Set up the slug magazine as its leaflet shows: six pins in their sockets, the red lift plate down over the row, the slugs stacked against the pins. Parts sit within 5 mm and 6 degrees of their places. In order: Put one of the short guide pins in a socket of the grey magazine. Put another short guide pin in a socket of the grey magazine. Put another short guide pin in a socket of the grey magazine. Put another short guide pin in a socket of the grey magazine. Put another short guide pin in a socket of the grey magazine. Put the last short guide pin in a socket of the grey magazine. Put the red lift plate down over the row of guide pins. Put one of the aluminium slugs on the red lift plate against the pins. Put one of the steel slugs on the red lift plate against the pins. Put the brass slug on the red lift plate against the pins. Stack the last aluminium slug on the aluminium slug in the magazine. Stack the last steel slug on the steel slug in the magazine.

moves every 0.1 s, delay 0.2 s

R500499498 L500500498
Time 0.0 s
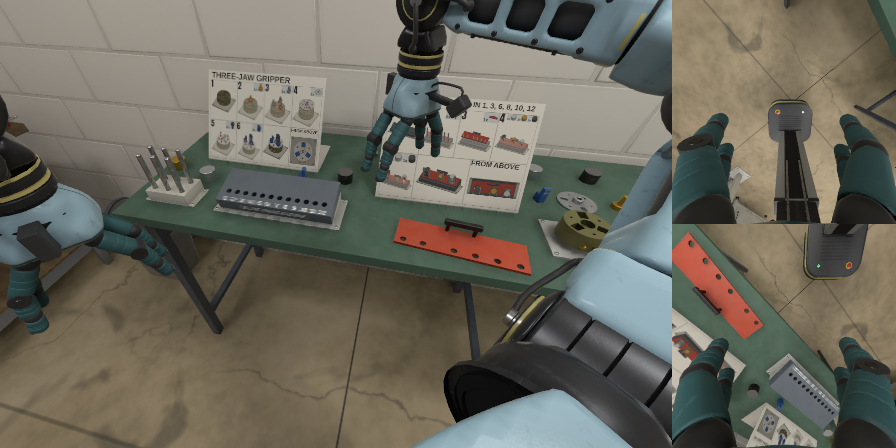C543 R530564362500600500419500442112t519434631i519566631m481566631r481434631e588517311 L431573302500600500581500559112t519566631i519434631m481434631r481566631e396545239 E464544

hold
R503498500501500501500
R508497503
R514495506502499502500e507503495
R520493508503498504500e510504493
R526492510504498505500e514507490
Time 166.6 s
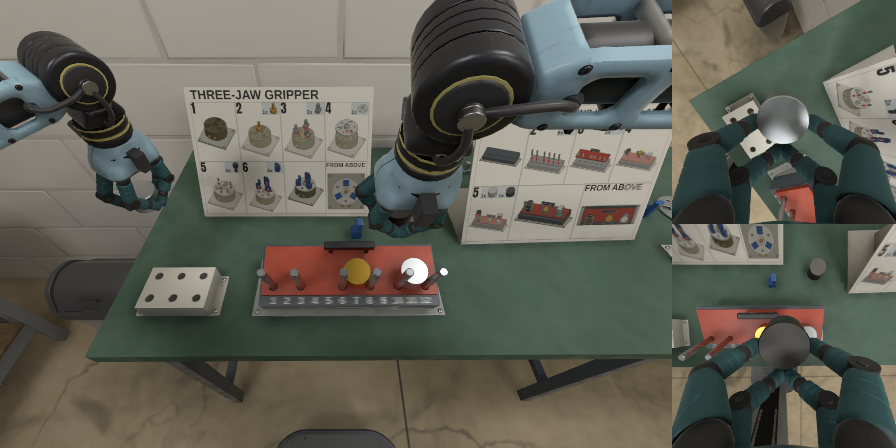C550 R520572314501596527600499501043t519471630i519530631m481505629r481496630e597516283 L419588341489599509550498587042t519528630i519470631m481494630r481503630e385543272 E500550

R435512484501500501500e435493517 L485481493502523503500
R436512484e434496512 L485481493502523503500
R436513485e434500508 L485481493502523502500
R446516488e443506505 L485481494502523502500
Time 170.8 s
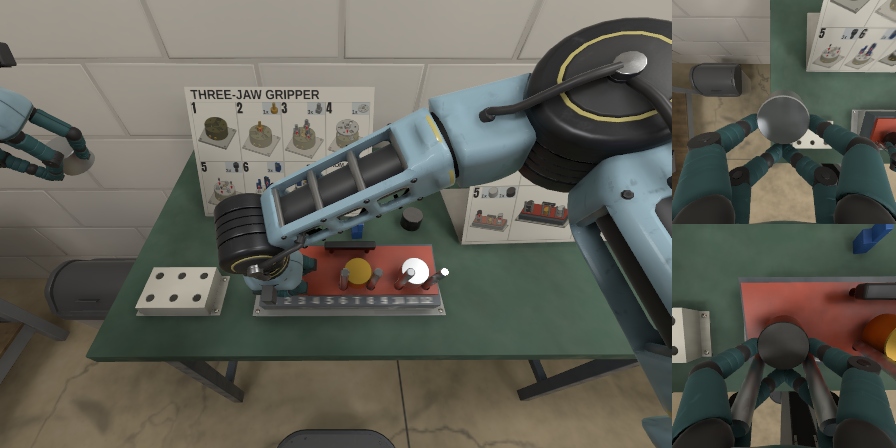C550 R479613313500596527600500501043t519470631i519529630m481505629r481496630e549527299 L399565335500596528600500501042t519528630i519470631m481494630r481503630e378544254 E500550

Ri502450468
Ri502450468
Ri502450468
Ri502450468
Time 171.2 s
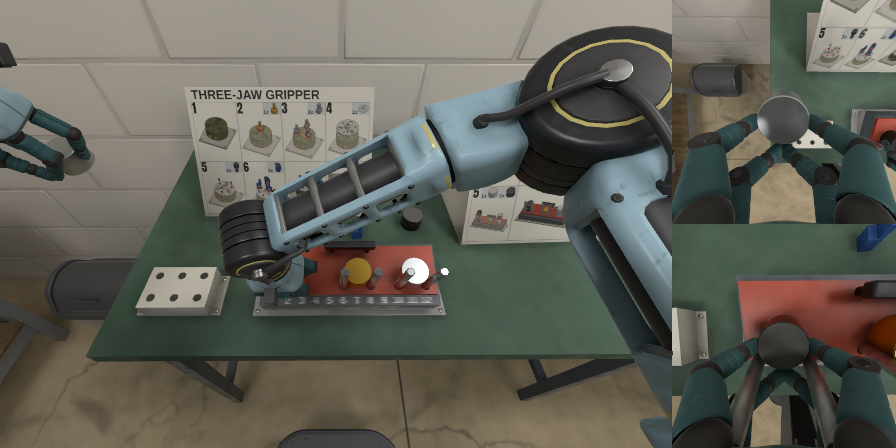C550 R479614313500596528600500501043t519470630i519529630m481505629r481496630e549528300 L399565335500596528600500501042t519528630i519470631m481494630r481503630e378544254 E500550

R501498499i502450468
Ri502450468
Ri502450468
Ri502450468
Ri502450468
Ri502450468
Lm500541461r500459459
Rm500461463r500539463 Lm500540461r500460459
R501499499t499529490i500457477m500467472r500533472 Li500551468m500541461r500459459
Rt500511498i500482495m500488492r500513492 Lm500540461r500460459
Rt500499500i500501500m500504500r500496500 Lm500541462r500459459
Rt501497500i500503500m500507500r500493500
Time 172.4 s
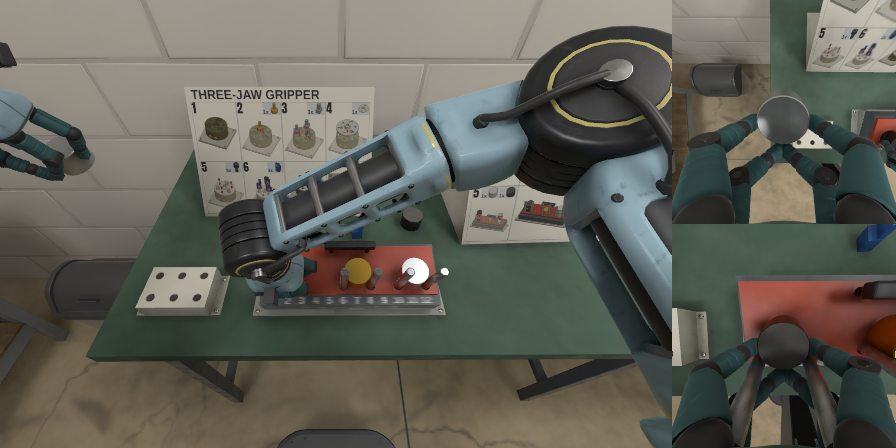C550 R479614313500596528600500501043t519470630i519529630m481505629r481495630e549528300 L399565335500596528600500501042t519528630i519470631m481494630r481503630e378544254 E500550

Rt500495500i500504500m500508500r500491500
Rt500484500i500515500m500528501r500472501
Ri500515500m500530501r500470501
Rt500494500i500508500m500525501
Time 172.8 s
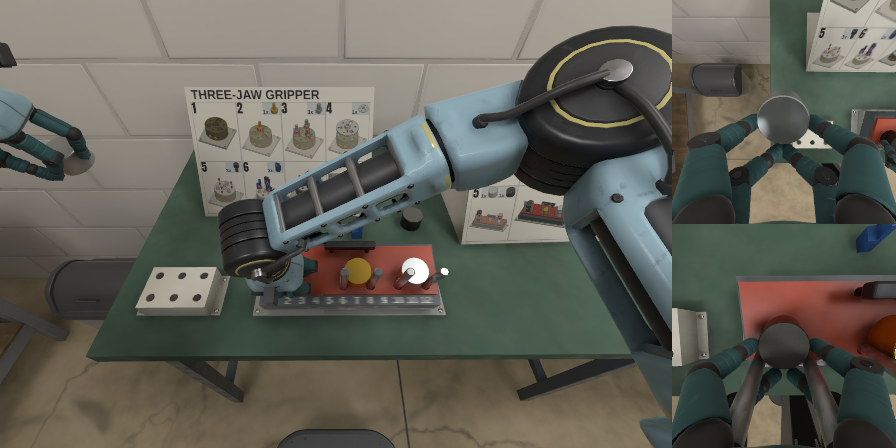C550 R479614313500596528600500501052t519466631i519534631m481512629r481488630e548528300 L399565335500596528600500501042t519528630i519470631m481494630r481503630e378544254 E500550

Rt500504500i500499500m500513500r500487500
Rt500507500i500494500m500505500r500495500
hold
hold
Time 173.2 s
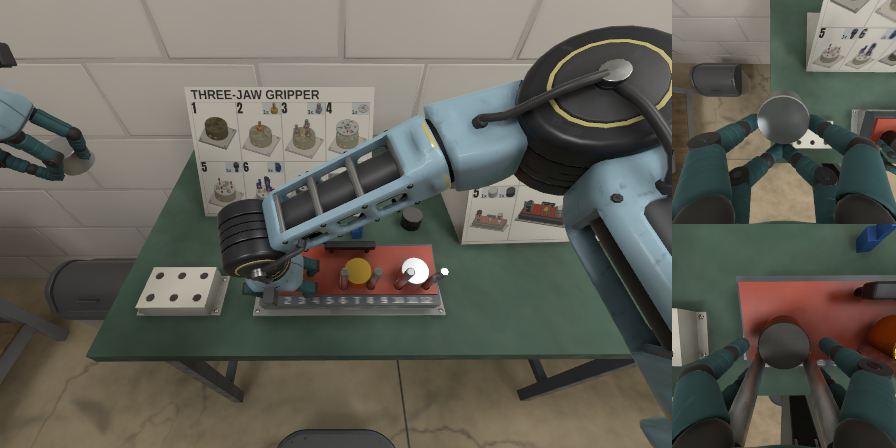C550 R479614313500596528600500501069t519458631i519543631m481539631r481461631e548528300 L399565335500596528600500501042t519528630i519470631m481494630r481503630e378544254 E500550

R502498498 L503498498
R501488495 L514500496
R501475492m500499500r500501500 L528501493
R501460488 L546503489
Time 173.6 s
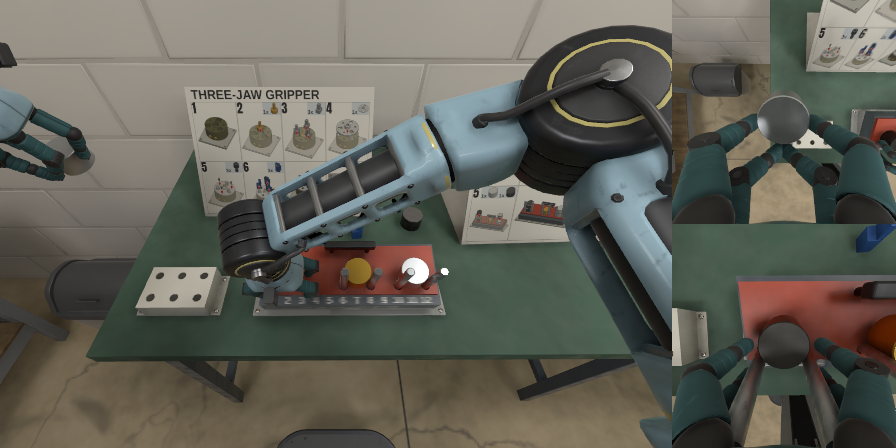C550 R479614313500596528600500501062t519461631i519539631m481540631r481460631e548528300 L400565335500596528600500501042t519528630i519470631m481494630r481503630e378544254 E500550

R502449485 L558504486
R505443484 L566505484
R509443486499500500500 L569506483
R525456495498500500500 L569506483500500499500
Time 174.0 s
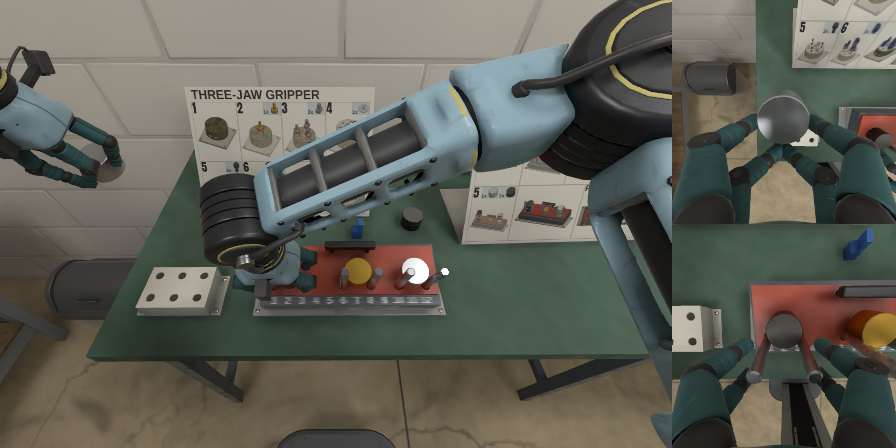C550 R479600309500596528600500501062t519461631i519539631m481539631r481461631e551522298 L415567332499596528600501501042t519528630i519470631m481494630r481503630e378543256 E500550

R543471506497500499500 L569507483e515488529
R558486514496500499500 L570507484e518486532
R565493518495500499500 L571506484e523485536
R568497519495500500500 L570506483e529485539
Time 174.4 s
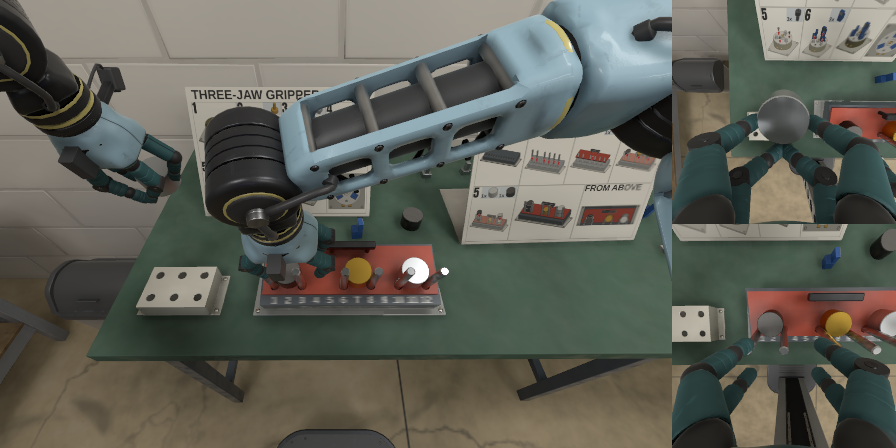C550 R488586309499596526600500501062t519461631i519539631m481539631r481461631e561516296 L438570327499596528600501501042t519528630i519470631m481494630r481503630e382541264 E500550

R568498519496500499500 L569506483e534485540
R567498519496500499500 L569506482e538485540
R566498519496500499500 L569506483e545485540
R567499519495500499500 L569506483e551487539
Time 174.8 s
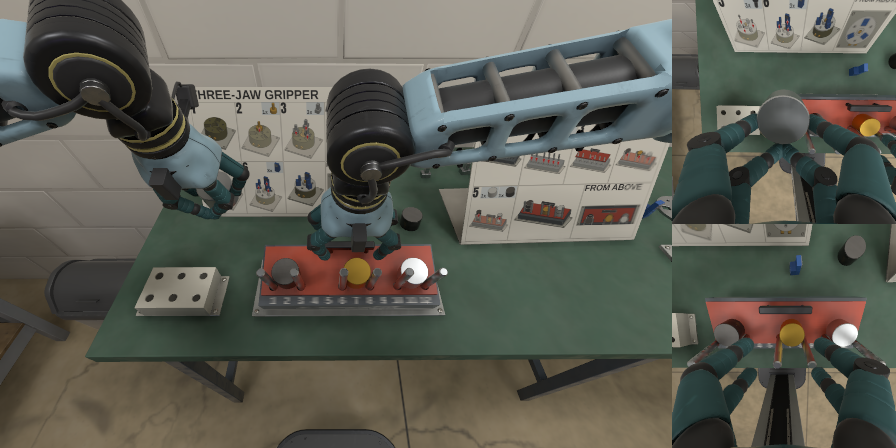C550 R513584316499598521600501501062t519461631i519539631m481539631r481461631e588519291 L464572321499596528600501501042t519528630i519470631m481494630r481503630e394534281 E500550

R567500519496500499500 L569506483e555487535
R567503519496500499500 L570506483t500468488i500551467m500542462r500458459e559488531
R566506519496501499500 L569506483e563489526
R566510519496501499500 L569507483e565493522
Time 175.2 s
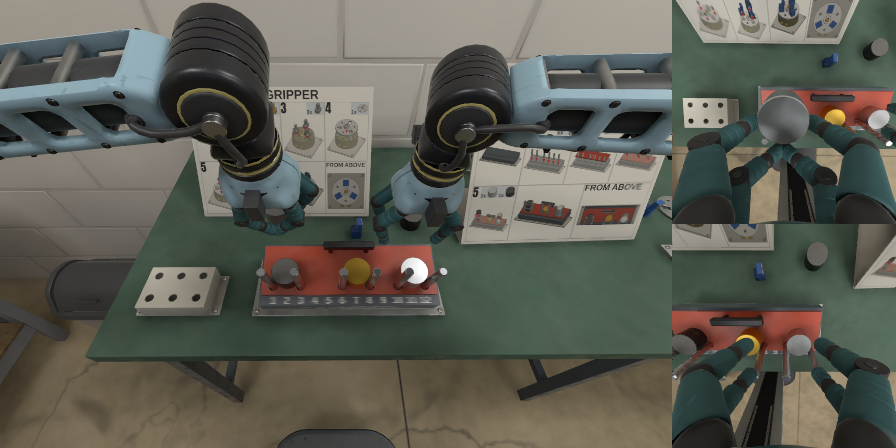C550 R532584322499599516600501502062t519461631i519539631m481539631r481461631e601524285 L484575317499596528600501501042t519528630i519470631m481494630r481503630e407530290 E500550

R565514519496500499500 L568507484e566494516
R564518519496500499500 L568507484
R563520519496500499500 L568506484
R563521518496500499500 L568506483
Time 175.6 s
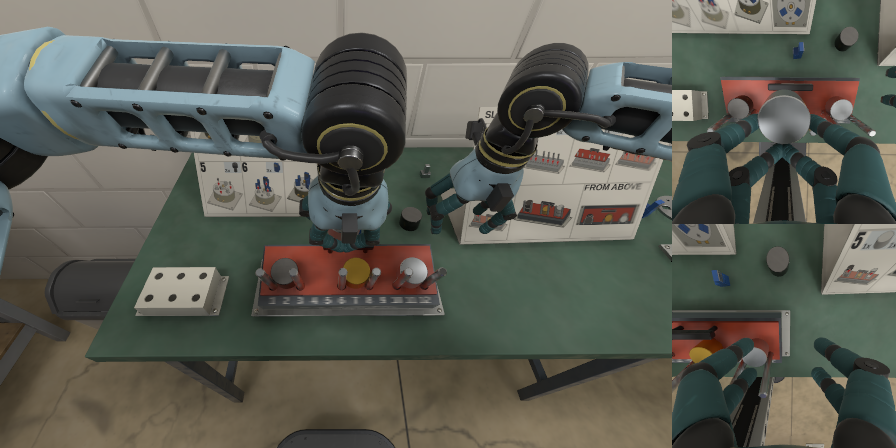C550 R554588329499599511600501501062t519461631i519539631m481539631r481461631e613531276 L507577312499596527600501501042t519529630i519471630m481494630r481503630e429527299 E500550

R563522518496500499500e511513487 L565507484
R563522518497500499500 L552513489
R562521518497500499500 L536519494
R562521518497500498500 L519518499
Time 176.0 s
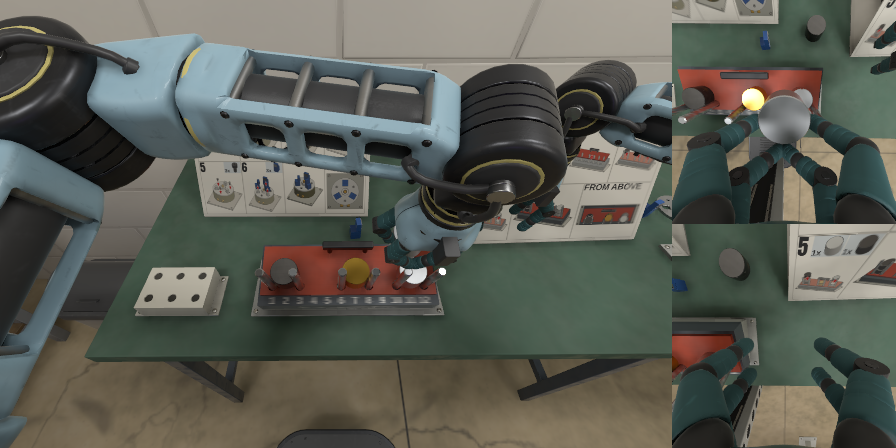C550 R576595336499600506600501501062t519461631i519539631m481539631r481461631e619537269 L530580307499596527600501501042t519529630i519471630m481494630r481503630e452526299 E500550

R561521518497501498500 L508513501
R554519516497500498500 L501506501
R545516513498500499500
R532511508499500499500
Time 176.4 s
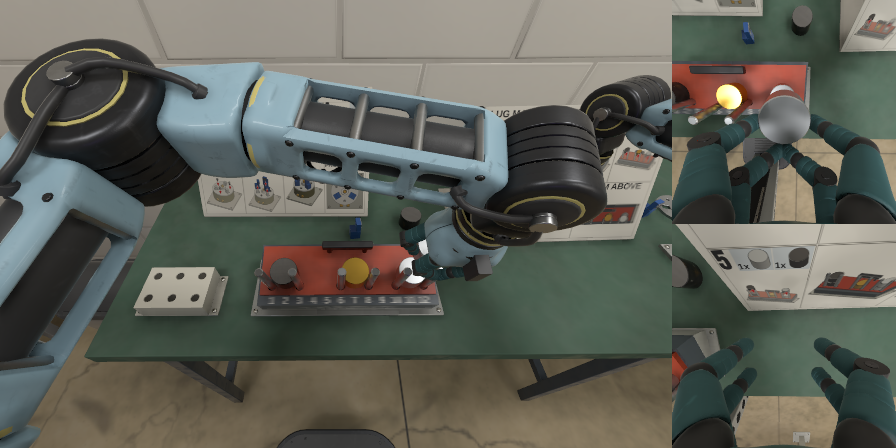C550 R597602342499600502600501501062t519461631i519539631m481539631r481461631e620541268 L537586306499596527600501501042t519529630i519471630m481494630r481503630e461529298 E500550

R520507504
hold
R503501500500500499500
hold
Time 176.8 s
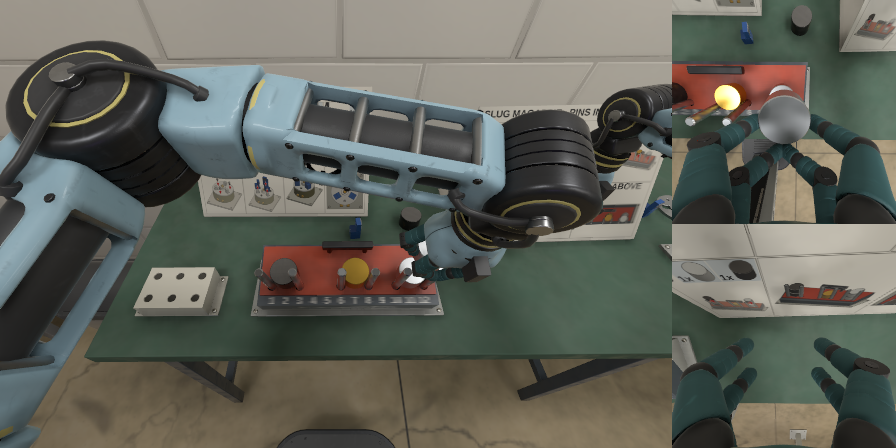C550 R607606346499600500600501501062t519461631i519539631m481539631r481461631e619542270 L537586306500596528600500501042t519529630i519471630m481494630r481503630e461529298 E500550

hold
R499499499
hold
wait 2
R497498499 L497499499
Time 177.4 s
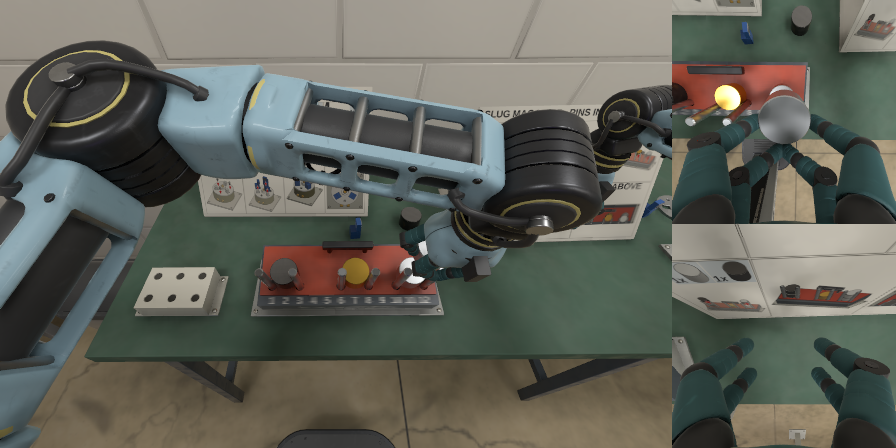C550 R608606346500600500600500501062t519461631i519539631m481539631r481461631e619543270 L537586306500596528600500501042t519529630i519471630m481494630r481503630e461529298 E500550

R496498499
L497499499
hold
L498499499
hold
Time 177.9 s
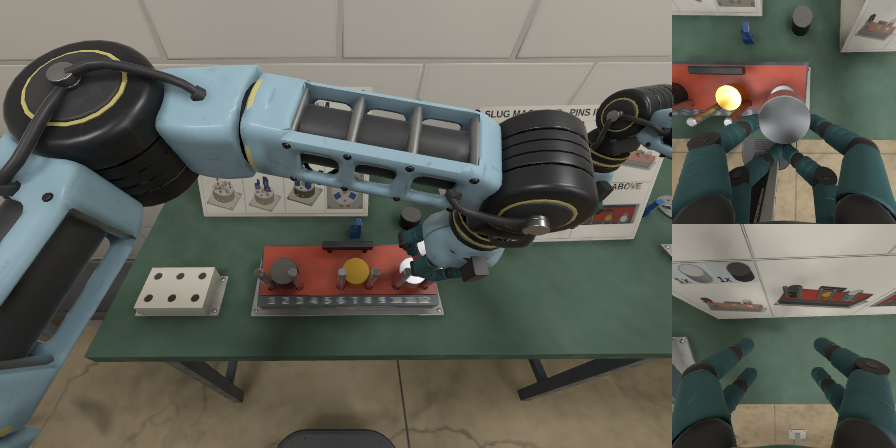C550 R608606346500600500600500501062t519461631i519539631m481539631r481461631e619542270 L537586306500596528600500501042t519529630i519471630m481494630r481503630e461529298 E500550

hold
L498508500
L497519501
L497529504
L497535507
L498536508
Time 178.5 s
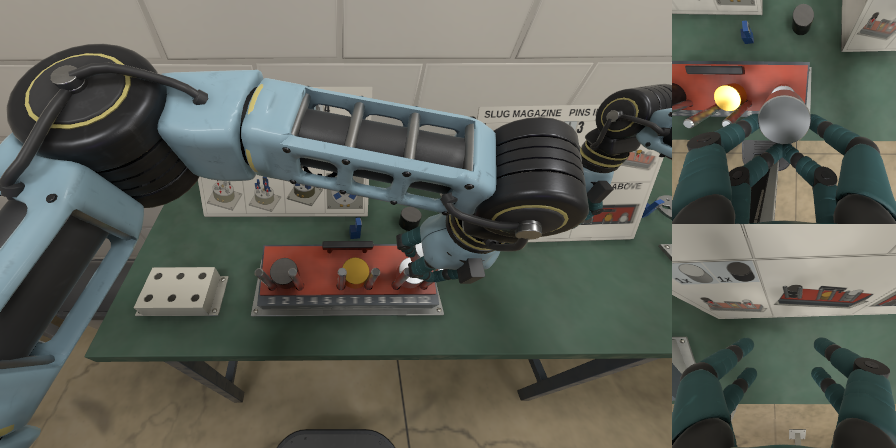C550 R607606346500600500600500501062t519461631i519539631m481539631r481461631e619542270 L537589307500596528600500501042t519529630i519471630m481494630r481503630e460531299 E500550

L499534507
L499525504
L499517501
L499508499
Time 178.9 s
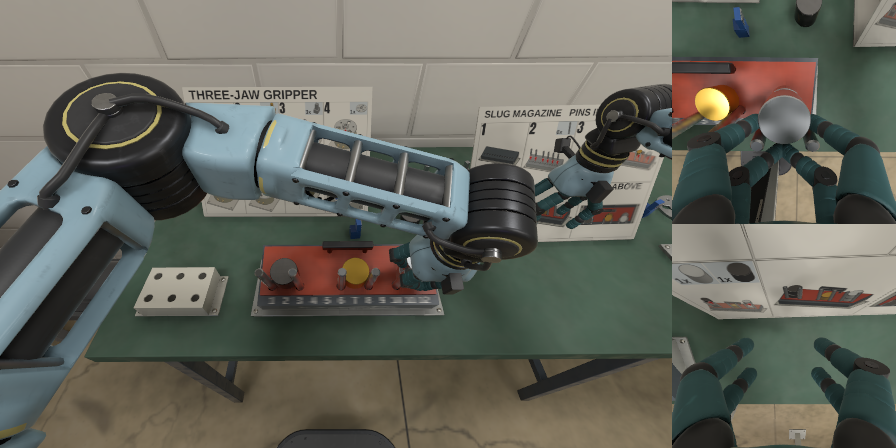C550 R607606346500600500600500501062t519461631i519539631m481539631r481461631e619542270 L536601310500596527600500501042t519529630i519471630m481494630r481503630e461536300 E500550

hold
hold
hold
L499501500t500474492i500541480m500535474r500465472
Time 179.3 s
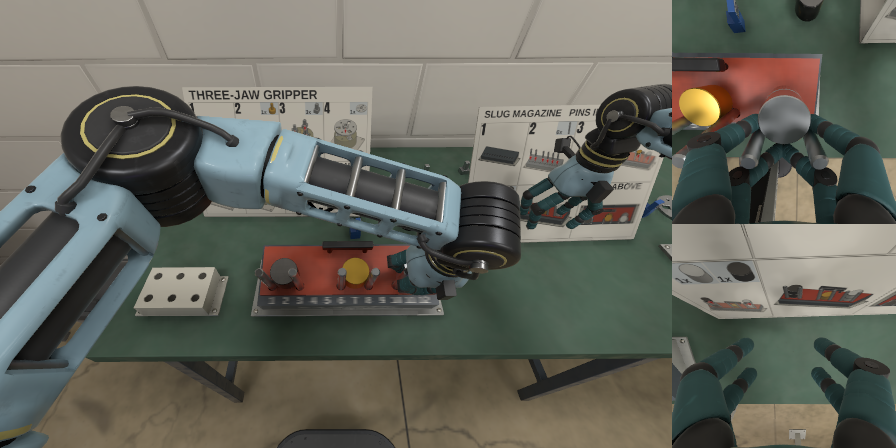C550 R608606346500600500600500501062t519461631i519539631m481539631r481461631e619542270 L536606310500596528600500501042t519529630i519471630m481494630r481503630e461538301 E500550

Lt500491498i500515496m500514493r500486493
Lt500501500i500499500m500499500r500501500
Lt500503500i500497500m500497500r500503500
Lt500505500i500496500m500495499r500505499
L498500499t500517500i500484500m500473500r500527500
Li500484500m500471500r500532500
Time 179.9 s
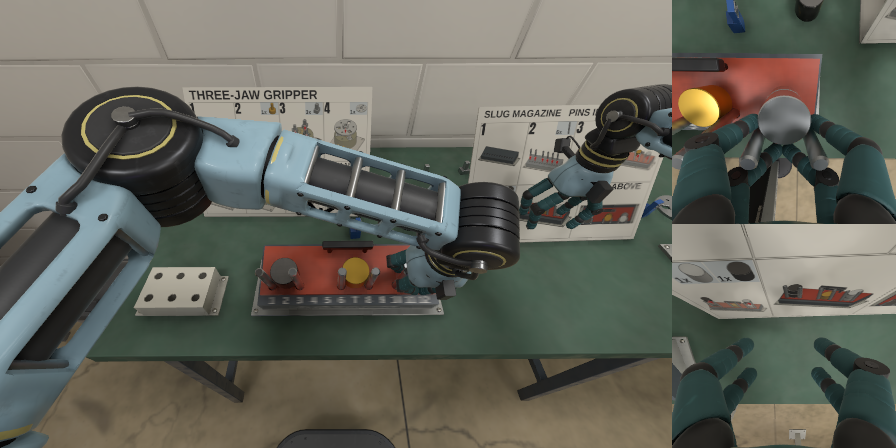C550 R608606346500600500600500501062t519461631i519539631m481539631r481461631e619542271 L536606311500596528600500501048t519532630i519468630m481491631r481506631e461538301 E500550

Lt500507500i500491500m500476500r500527500
Lt500496500i500501500r500515499
Lt500492501i500506501m500495500
hold
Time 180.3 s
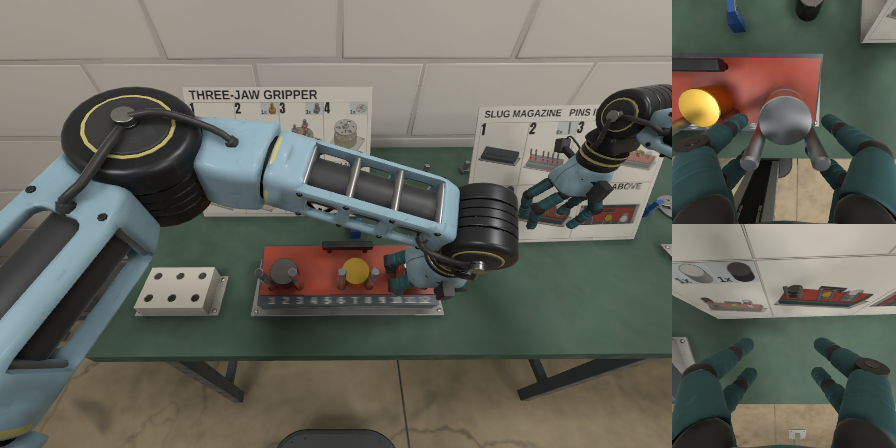C550 R607606346500600500600500501062t519461631i519539631m481539631r481461631e619542270 L536606311500596528600500501075t519546630i519455631m481464631r481535631e461538301 E500550

hold
R497498499 L499497498i500502500
R487494502 L499485495
R475488506e491491513 L499471491
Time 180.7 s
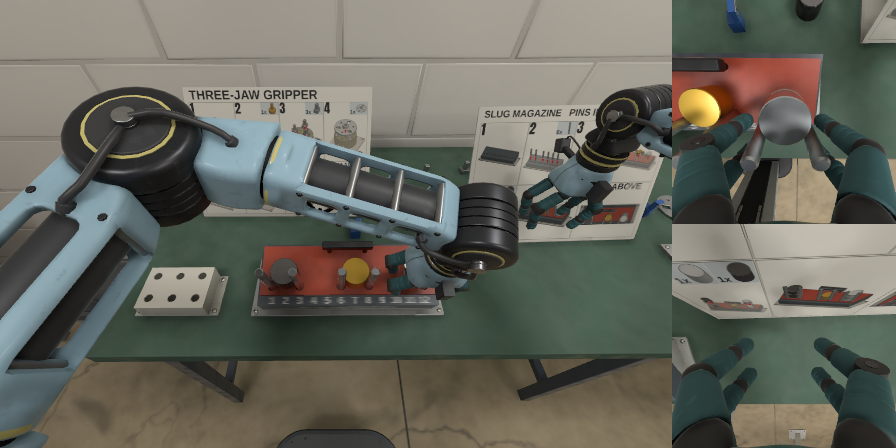C550 R607606346500600500600500501062t519461631i519539631m481539631r481461631e619542270 L536606311500596528600500501062t519539631i519460631m481461631r481539631e461538301 E500550

R459481510 L498456487
R449477513 L493448486
R441477515 L476453489498500500500
R438481516 L457464495497500500500
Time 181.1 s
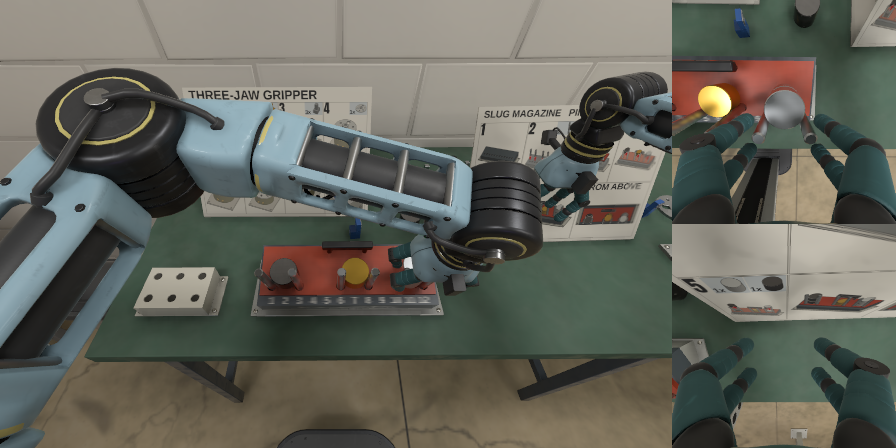C550 R598602349500600500600500501062t519461631i519539631m481539631r481461631e617540273 L536596308500596528600500501061t519539631i519461631m481461631r481539631e460534300 E500550

R435490516 L441477501496500500500
R435499517 L432484505496500501500
R436510517e463498532 L430488506495500501500
R438518516 L430489506495500501500
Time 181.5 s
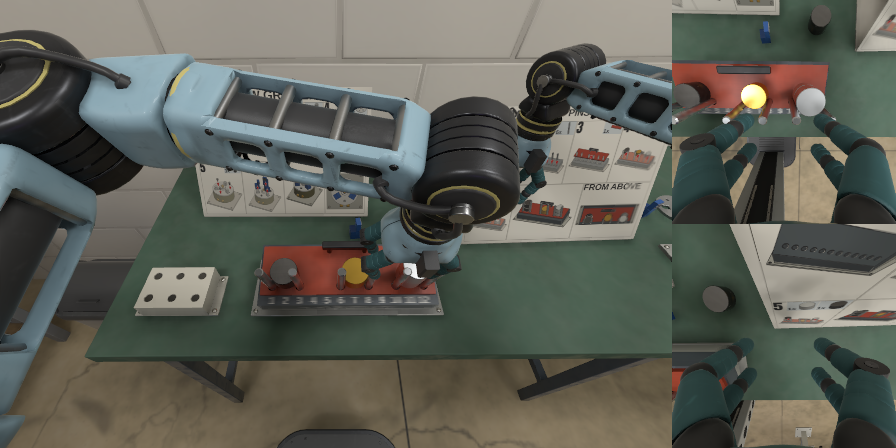C550 R578597355500600500600500501062t519461631i519539631m481539631r481461631e609536283 L522584306501597525600499501061t519539631i519461631m481461631r481539631e448529301 E500550

R441525515 L430490505495499501500
R445529513 L430490505496500501500
R458531510 L429490505496500501500
R473530506 L429490506495500502500
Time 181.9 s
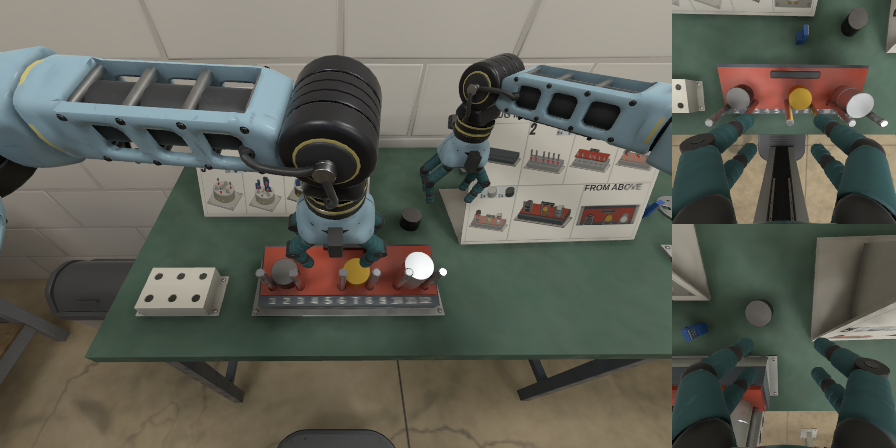C550 R557603360500600499600500501062t519461631i519539631m481539631r481461631e596537293 L499580309501598521600499501061t519539631i519461631m481461631r481539631e425529299 E500550

R488522502 L430490505495500502500
R497514500 L430490505495500502500e447511461
L431490505495500501500e451511457
L430490505495499501500
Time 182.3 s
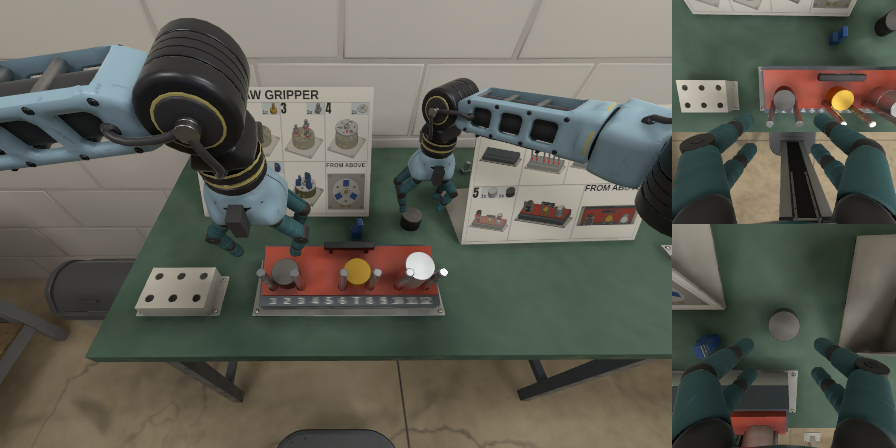C550 R548613363500600499600500501062t519461631i519539631m481539631r481461631e588542299 L475577311501599516600499500061t519539631i519461631m481461631r481539631e403533289 E500550

R500500499 L430490506496499501500
R500500499 L430490506496500501500
L430490506496500501500
L430490506495500501500
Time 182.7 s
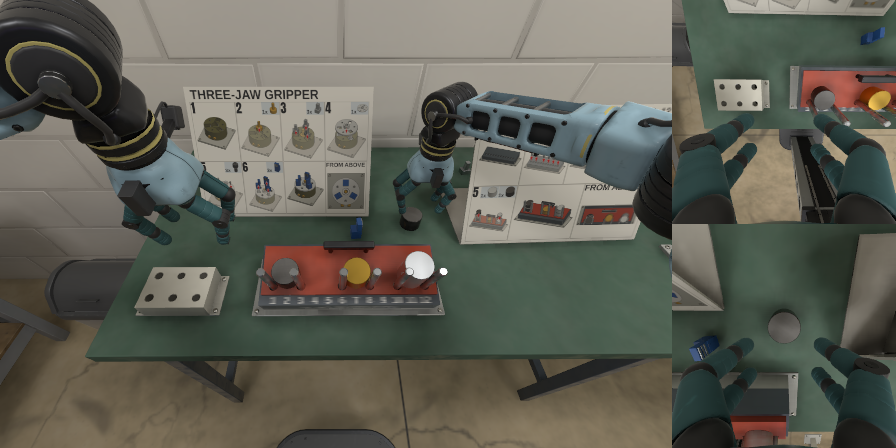C550 R548614363500600500600500501062t519461631i519539631m481539631r481461631e588542299 L451573313501599511600499501061t519539631i519461631m481461631r481539631e387537274 E500550

L431490506495500502500
L431490506496500502500
L431490505496500502500
L431490505496500501500
